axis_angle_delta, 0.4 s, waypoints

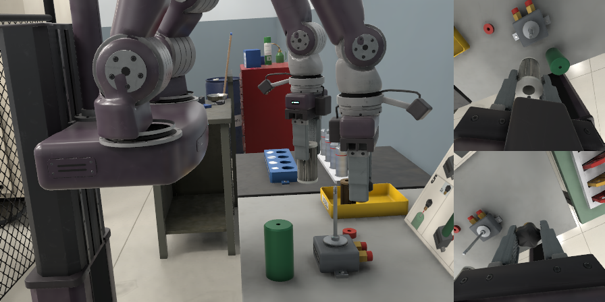R 405 -199 234, 1 0 -100, -34 -94 -1, 37. L 354 30 241, 0 0 -100, -58 -82 0, 40. Base. Camera 217 -947 496, -3 97 -24, 100 1 -6

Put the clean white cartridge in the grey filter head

right position: 0.1 0.0 0.0; rotation: 0.64 0.77 0.02 0.1; gripper: 2.6
left position: 5.3 -2.7 0.7; rotation: 0.65 -0.76 0.01 0.4; gripper: 3.1
base: 0.0 0.0 0.0
